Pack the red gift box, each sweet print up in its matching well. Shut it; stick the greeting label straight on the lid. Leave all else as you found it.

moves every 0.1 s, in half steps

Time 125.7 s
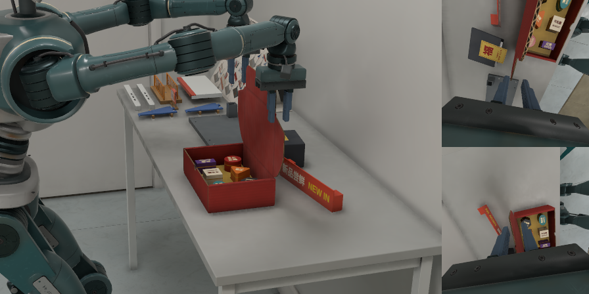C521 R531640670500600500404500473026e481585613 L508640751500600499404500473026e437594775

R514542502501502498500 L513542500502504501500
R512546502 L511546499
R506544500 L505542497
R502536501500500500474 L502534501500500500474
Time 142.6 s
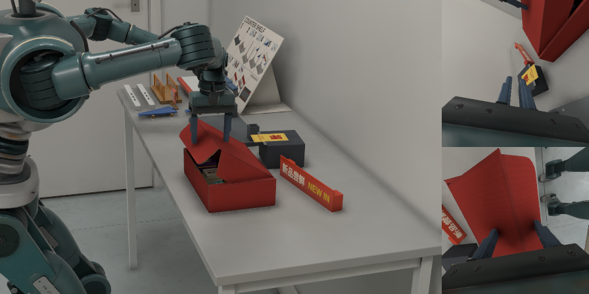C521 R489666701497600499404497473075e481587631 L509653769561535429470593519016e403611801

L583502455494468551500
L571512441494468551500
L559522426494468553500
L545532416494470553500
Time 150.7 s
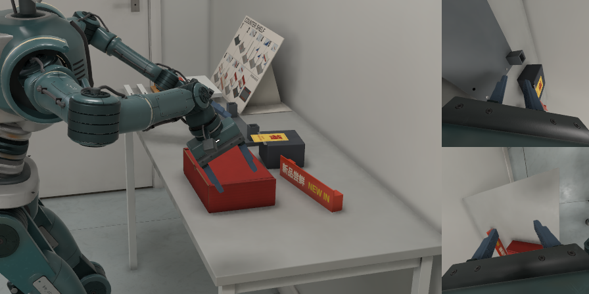C521 R506658621546588513416548476075e441599550 L502680786584554493545425452034e392615804

L523484402467454511500e550528480
L531482401467456511500e570524472
L536482405470460509500e573538462
L538486413475464507500e567554454
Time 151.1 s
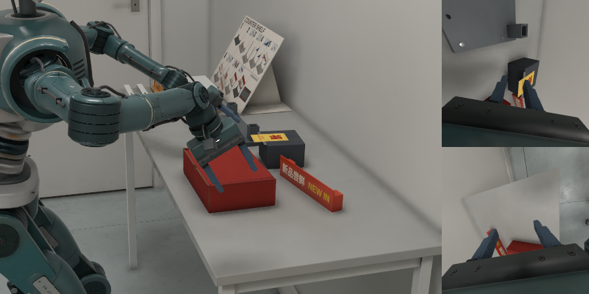C521 R506658621546588513416548476075e442599550 L508676762579561507562422494034e405622798

L533492435484474505500e552554456
L528498458491486503500e534542465
L517502480496494501500e517522480
Le506506494
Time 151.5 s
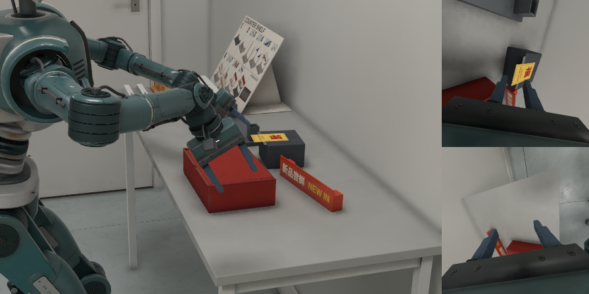C521 R506658621546588513416548476075e442599550 L514676752576564511564424510034e414631791

L502500501500500500500
L499500502
R500500500
hold
hold
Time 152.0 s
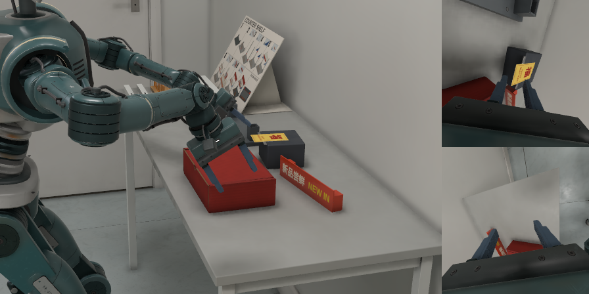C521 R506658621546588513416548476075e442599550 L514675752576564511564424510034e414630791

L515506500
L527512500
L532516500500498500500
L531518501
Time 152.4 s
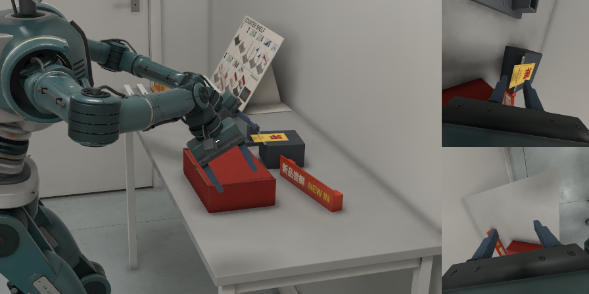C521 R506658621546588513416548476075e442599550 L518677752576565512564424510034e417632788

L530518503
L524516503501500498480
L514510502
L504504501500500500500
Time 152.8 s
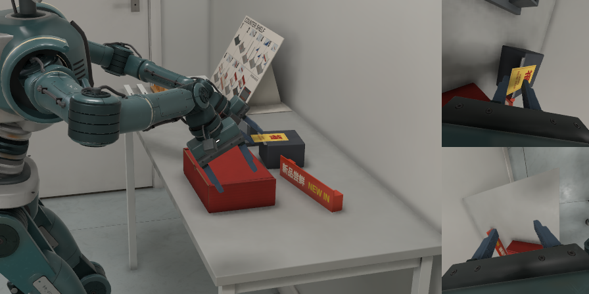C521 R506658621546588513416548476075e442599550 L524681753576564512563423510024e419634785

hold
L504498501500500500486
L502496501
L502490501
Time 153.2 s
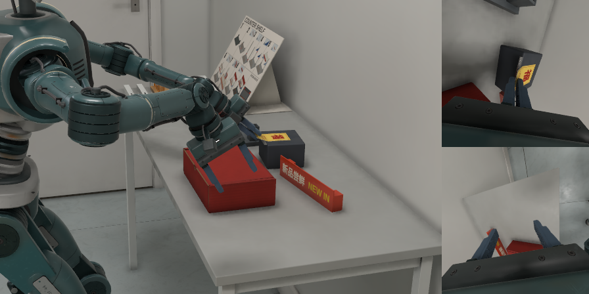C521 R506658621547588513416548476075e442599550 L525678753577563512562422510001e420633786

L497508501
L499506502
L499504502
hold
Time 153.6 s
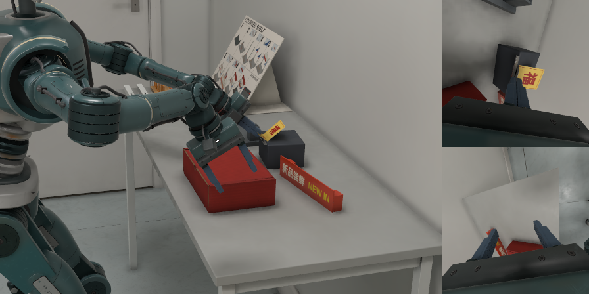C521 R506658621546588513416548476075e442599550 L525678753576563512563423510000e420633786

hold
L500504500
L504494501
L508482502
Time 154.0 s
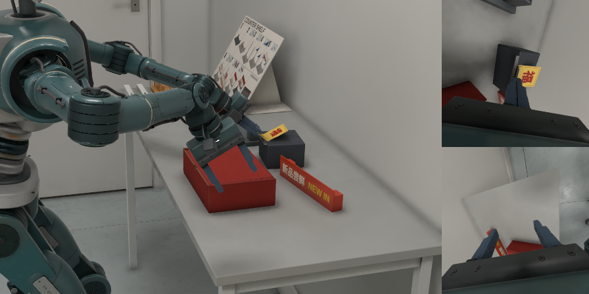C521 R506658621546588513416548476075e442599550 L525678753576564512563423510000e420632785

L510470501
L510468501e510480501
L512468502e510478501
L511468504e508482501
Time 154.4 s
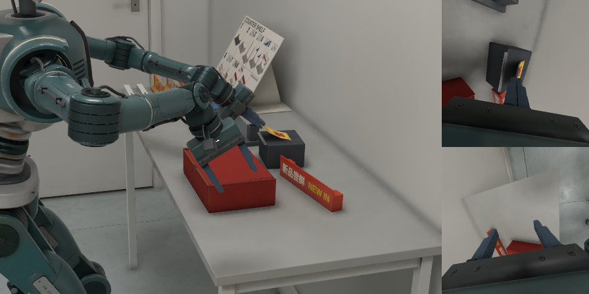C521 R506658621546588513416548476075e442599550 L528671753576564512563423510000e422628786

L508464501e506484502
L506458500e505480504
L504458501
L499462497
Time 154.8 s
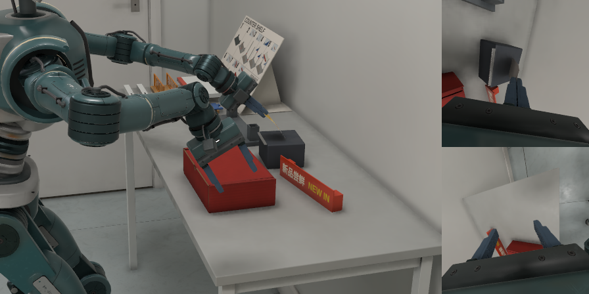C521 R506658621546588513416548476075e442599550 L529662753576564512563423510000e423625786

L492468485
L487468467
L479462439
L470456417e524486483
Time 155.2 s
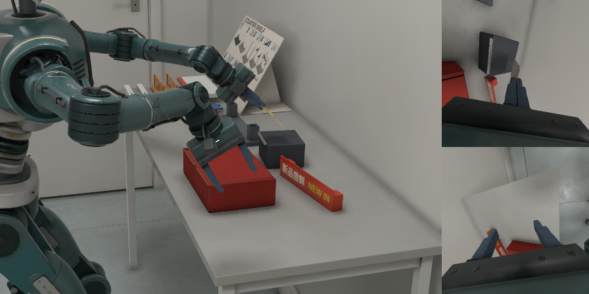C521 R506658621546588513416548476075e442599550 L526655746576564512563423510000e425623785

L457470403500498500500
L448490393500494500500e531532455
L436512396500490500500e524576436
L428526402500488500500e511602424
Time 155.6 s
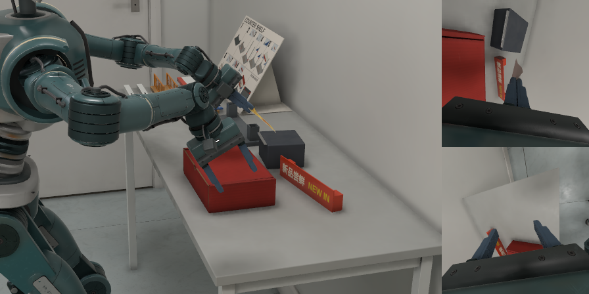C521 R506658621546588513416548476075e442599550 L515652724575564515563423512000e431629776

L427528412500488500500e501604416
L430526421500488500500e496592415
L447522441e488570431
L466518460e485548453
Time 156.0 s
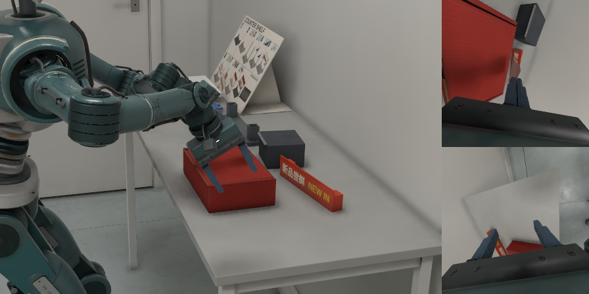C521 R506658621546588513416548476075e442599550 L501658707574564520562423517000e430649759

L483512480e491524476
hold
hold
L500500500
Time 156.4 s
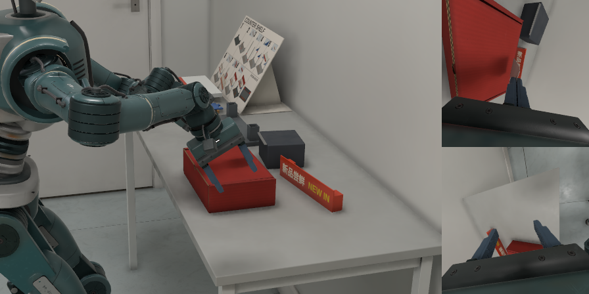C521 R506658621546588513416548476075e442599550 L499659704574564520562423517000e429652756

L500502500
L498516499e488518492
L496532499500498500500e475534486
L494538498e470538482
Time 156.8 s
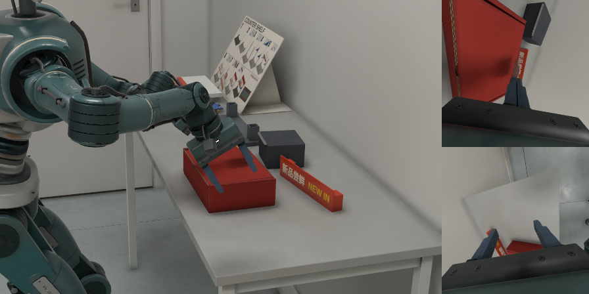C521 R506658621546588513416548476075e442599550 L498663704574564521562423518000e427656755

L492536498e466538483
L490534497e466536483
L490532497e466534481
L490532499e464534480
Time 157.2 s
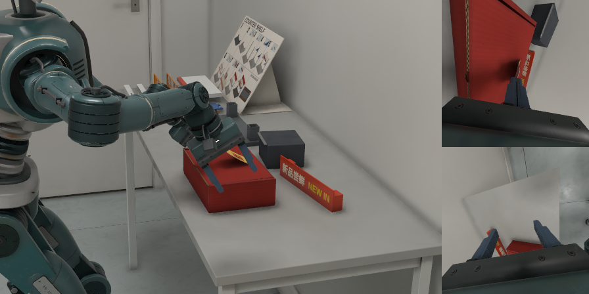C521 R506658621546588513416548476075e442599550 L497669704574564521562423518000e419664751

L488530498e466530481
L489526496e474520490
L490524497e482510496
L490524497e482510496
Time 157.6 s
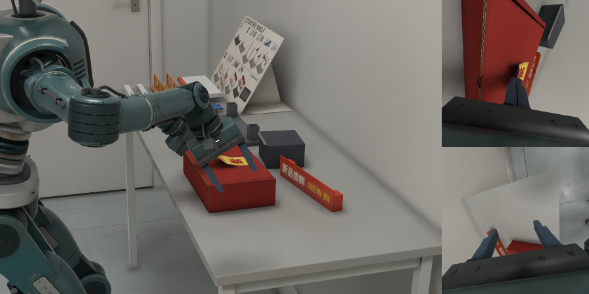C521 R506658621546588513416548476075e442599550 L494676703574564521562423518000e413668749

L492520498e482512492
L494512498e487510494
L496504499500500500512
L498502499
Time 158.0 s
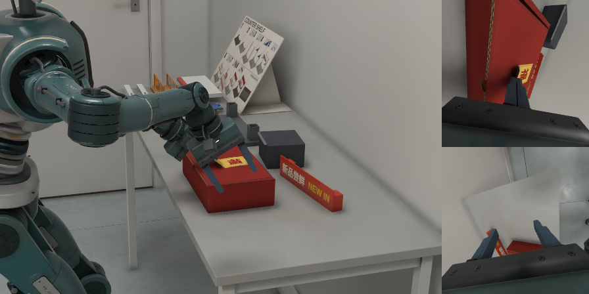C521 R506658621546588513416548476075e442599550 L493678703574563521561423517001e411670748

L496498499
L490494497
L483496495499500502500
L477494495498500506500
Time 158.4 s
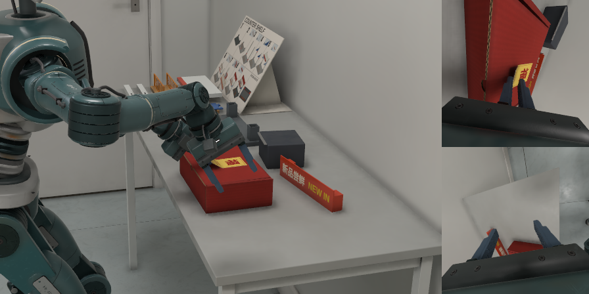C521 R506658621546588513416548476075e442599550 L492678702574564521562423518012e410671747

L478490495497500510500e491508481
L492482498495498522500e506504462
L508478502491498535500
L525488506487500546500
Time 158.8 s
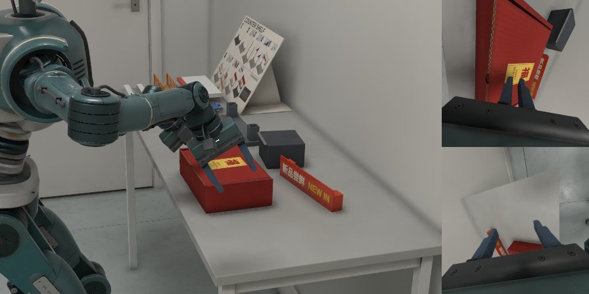C521 R506658621547588513416548476075e442599550 L489675702565573519570432521012e412670741

L537504510485500554500e568462465
L543508511484500556500e575450475
L542508513484500556500e575442475
L536508511486500550500e565442474
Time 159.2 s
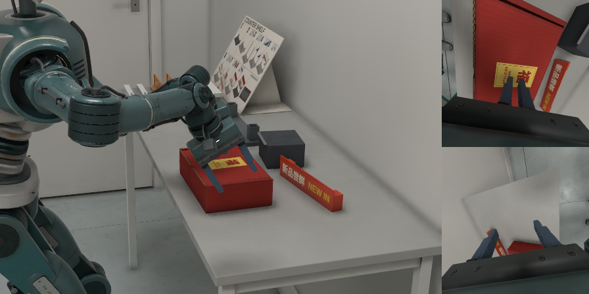C521 R506658621546588513416548476075e442599550 L498676704526596508592473527012e428660734

L531506508489500543500e553444477
L523504507492500531500e540452485
L515502505493500521500e528462496
L506502502497500510500e513480504
